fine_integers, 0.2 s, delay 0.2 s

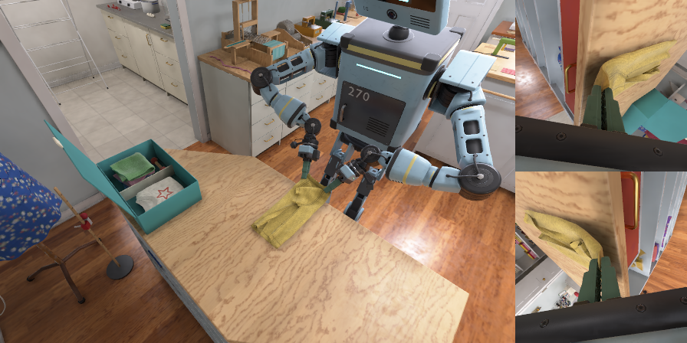R 410 -51 54, 63 38 -68, -74 0 -68, 4. L 410 60 54, 63 -36 -68, 73 -1 68, 3. Base. Camera 1090 324 818, -52 -49 -70, -69 72 0
41014,-5116,5439,-17759,15259,-3173,370,40952,6026,5425,17895,15241,3473,307,0,0,0

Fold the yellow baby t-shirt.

39753,-5074,7127,-18487,16316,-1765,374,39714,5992,7040,18502,16388,1986,313,19,-2,3
